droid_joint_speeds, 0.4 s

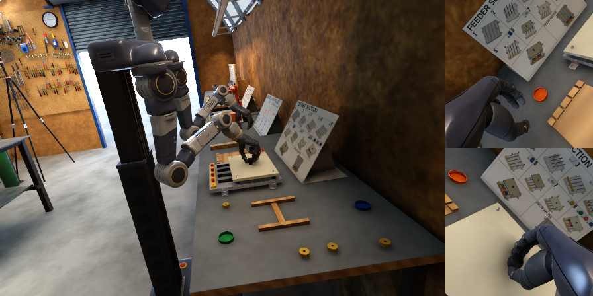R joints -42 1 -1 108 -17 -75 27, 379 15 83, 0 1 -100, 96 26 0, 19, tips 16 28 124, 24 62 125, 7 62 125, -10 43 56, -22 42 51. L joints 52 13 -12 109 34 -98 -47, 404 349 143, 0 0 -100, -94 34 0, 27, tips 15 -26 124, 24 -68 126, 6 -68 125, -10 -41 66, -21 -39 59. Torso joints 715. Base. Camera 254 -1033 519, 1 94 -33, 99 -5 -14

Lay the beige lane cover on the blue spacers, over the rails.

[0.00, -0.01, 0.00, -0.01, 0.00, 0.02, 0.01, 0.81, -0.003, -0.057, 0.019, 0.005, 0.030, 0.010, 0.002, 0.029, 0.012, 0.000, 0.000, 0.000, 0.000, 0.000, 0.000, 0.00, 0.00, 0.00, 0.00, 0.00, 0.00, 0.00, 0.72, 0.000, 0.000, 0.000, 0.000, 0.000, 0.000, 0.000, 0.000, 0.000, 0.000, 0.000, 0.000, 0.000, 0.000, 0.000, 0.000, 0.000, 0.000, 0.000]
